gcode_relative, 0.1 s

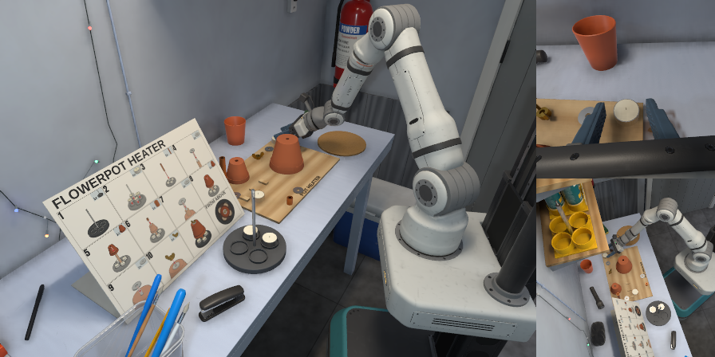R 497 -450 851, 81 -25 -53, -29 -96 0, 52. Camera 366 763 1500, 12 -81 -57, -99 -15 0

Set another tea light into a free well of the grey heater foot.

G91 G1 X3.3 Y-0.8 Z-4.5
